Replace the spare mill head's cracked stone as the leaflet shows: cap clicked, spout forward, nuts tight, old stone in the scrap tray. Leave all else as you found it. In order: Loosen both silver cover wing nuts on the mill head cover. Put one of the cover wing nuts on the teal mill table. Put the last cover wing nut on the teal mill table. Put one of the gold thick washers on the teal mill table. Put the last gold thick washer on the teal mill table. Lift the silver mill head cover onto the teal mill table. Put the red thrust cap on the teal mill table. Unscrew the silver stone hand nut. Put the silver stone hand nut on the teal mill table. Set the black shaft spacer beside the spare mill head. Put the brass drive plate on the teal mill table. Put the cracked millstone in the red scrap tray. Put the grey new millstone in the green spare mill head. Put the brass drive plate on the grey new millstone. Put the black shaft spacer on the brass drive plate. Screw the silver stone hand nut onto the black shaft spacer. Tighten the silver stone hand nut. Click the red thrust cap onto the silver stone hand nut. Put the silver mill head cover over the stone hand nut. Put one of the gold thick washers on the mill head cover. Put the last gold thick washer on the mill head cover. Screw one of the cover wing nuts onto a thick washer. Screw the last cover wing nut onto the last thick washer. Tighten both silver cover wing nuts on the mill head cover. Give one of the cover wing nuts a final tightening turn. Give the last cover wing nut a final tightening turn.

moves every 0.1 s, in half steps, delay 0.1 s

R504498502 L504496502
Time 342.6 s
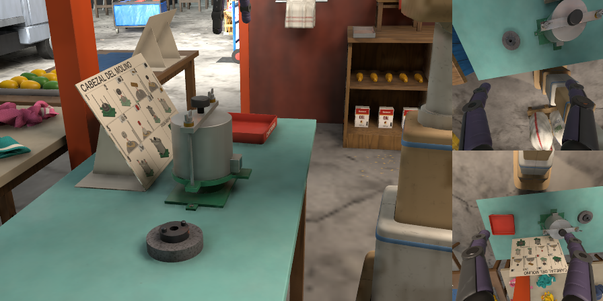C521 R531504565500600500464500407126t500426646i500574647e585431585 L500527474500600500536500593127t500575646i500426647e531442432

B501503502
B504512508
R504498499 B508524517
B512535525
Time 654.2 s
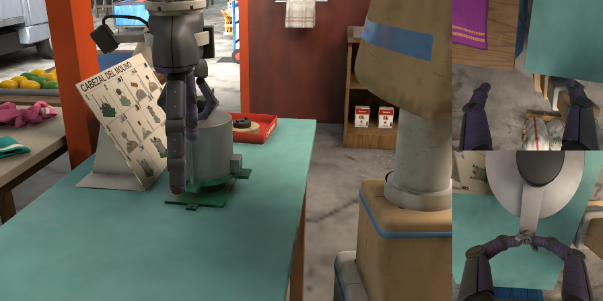C521 R476583502501600500599499489015t500483630i500515631e510490537 L485551375500600500503500600127t500575646i500426647e526472343

R503450500500488500500t500494500i500508499
R503418508500488500500t500497500
R508392519500478500500i500501500e521422511
R514404540500452500500e527424524
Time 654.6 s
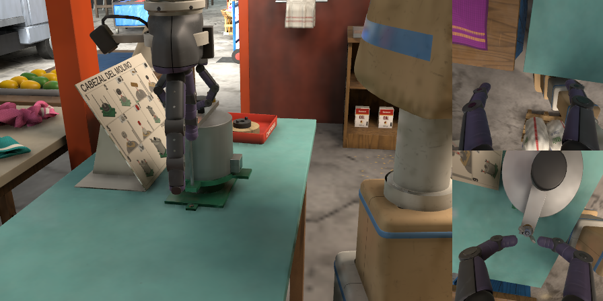C521 R475574503500600500600500502031t500476630i500523630e512484538 L485551375500600500503500600127t500575646i500426647e526472343

R518438565500422500500e531442542
R522480582500402497500e526474556
R521508588502394499500
R522520589500390500500
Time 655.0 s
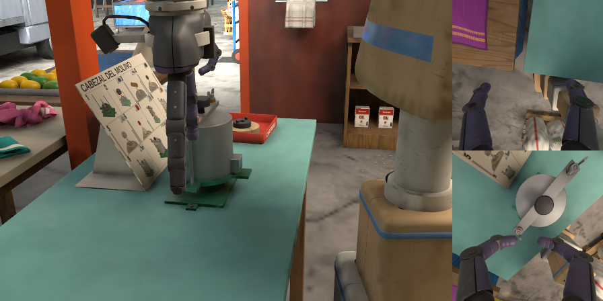C521 R479561517500600500581500558030t500476630i500523630e519471551 L485551375500600500503500600127t500575646i500426647e526472343

R524524588500388500500e524514565
R524522588500388500500e524524565
R524524588500388500500e526526561
R523524587500392500500e527520553
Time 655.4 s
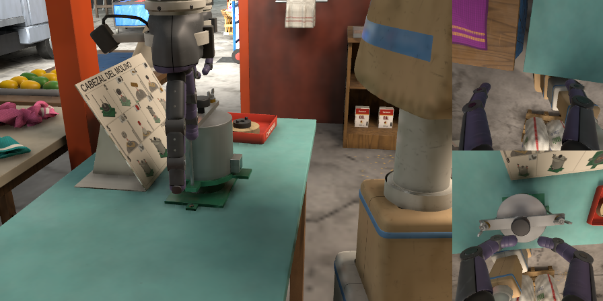C521 R483566534500600500516500599030t500476630i500523630e525474565 L485551375500600500503500600127t500575646i500426647e526472343

R521524581500396500500e526524549
R516526559501424502500e516526533
R510530533501456502500
R506526513501480502500
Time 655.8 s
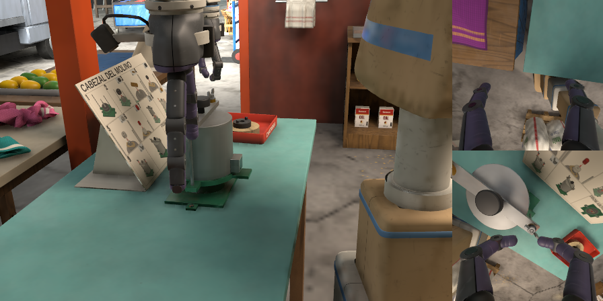C521 R486572549500600499454500589030t500476630i500523630e530479574 L485551375500600500503500600127t500575646i500426647e526472343

R504518505502490499500
R503506500
R503500500
hold
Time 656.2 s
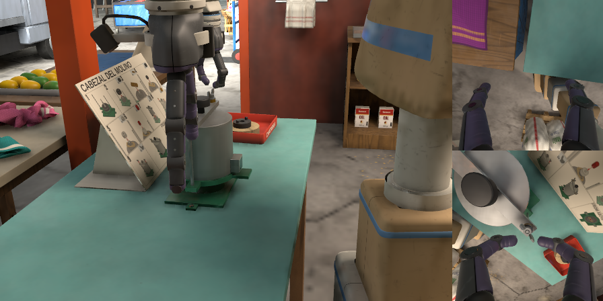C521 R486576550500600500448500586030t500476630i500523630e529480574 L485551375500600500503500600127t500575646i500426647e526472343

R503498500
hold
hold
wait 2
R502510499500488500500t500501500i500499500
